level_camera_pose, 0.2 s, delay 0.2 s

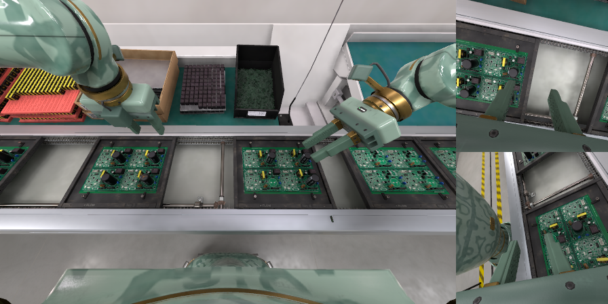R 190 282 188, -71 67 -23, 1 34 94, 38. L -196 283 249, 0 98 18, 100 1 -4, 50. Base. Head 0 57. Camera 496, 0 84 54, 100 0 0
R548570297429567477501534594038 L451571312500598518600501496050 B500500500 E500500

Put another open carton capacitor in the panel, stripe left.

L451571312500598518600501497050 B501530501
